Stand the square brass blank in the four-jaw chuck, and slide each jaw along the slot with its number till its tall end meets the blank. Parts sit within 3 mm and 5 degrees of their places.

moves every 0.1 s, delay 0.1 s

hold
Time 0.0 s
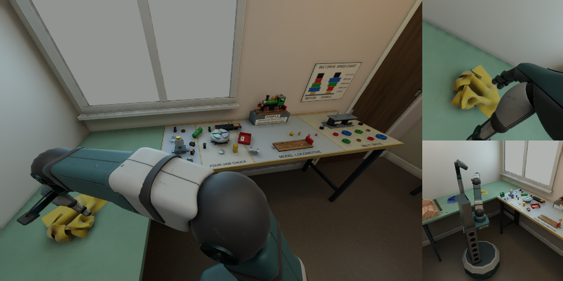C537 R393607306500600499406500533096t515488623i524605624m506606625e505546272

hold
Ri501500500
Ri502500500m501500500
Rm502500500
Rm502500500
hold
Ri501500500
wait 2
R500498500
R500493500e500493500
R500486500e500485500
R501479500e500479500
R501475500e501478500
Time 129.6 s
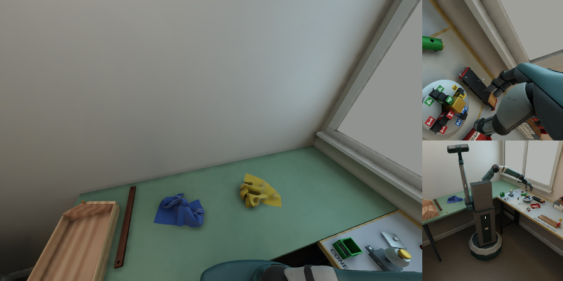C537 R709643225505596471599500516055t515512624i524582625m507582625e598559248

hold
hold
hold
hold
hold
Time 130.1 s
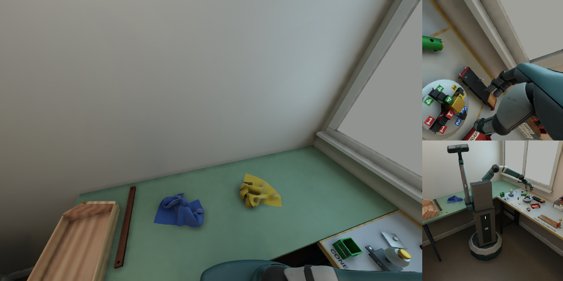C537 R709643225505596471599499516055t515512624i524582625m507582625e598559248

hold
hold
hold
hold
hold
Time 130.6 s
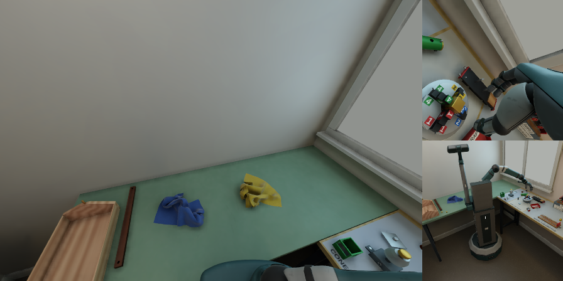C537 R709643225505596471599499516055t515512624i524582625m507582625e598559248

done
